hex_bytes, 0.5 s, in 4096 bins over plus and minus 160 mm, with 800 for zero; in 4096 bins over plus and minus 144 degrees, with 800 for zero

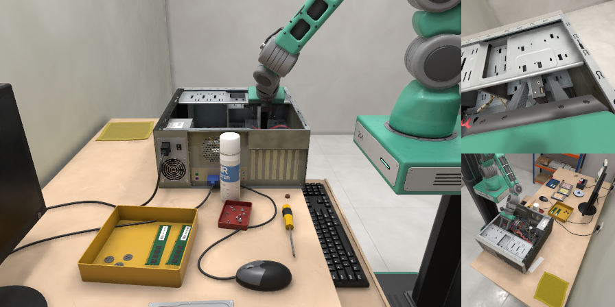R 110 378 1124, 1 71 70, 100 0 -1, 48. Camera 497, 0 43 90, 100 1 0

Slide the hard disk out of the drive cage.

801807878800800800ECF
